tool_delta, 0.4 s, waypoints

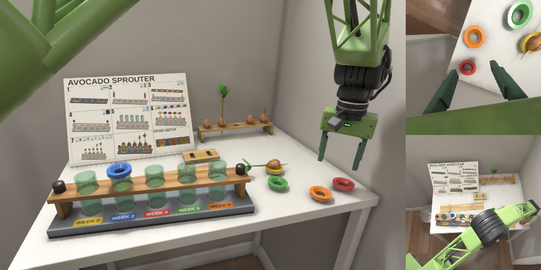R 352 315 536, -1 100 -1, -81 0 58, 69. Base. Camera 402, 0 40 92, 100 1 0

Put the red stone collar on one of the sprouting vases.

R475475537500499500500
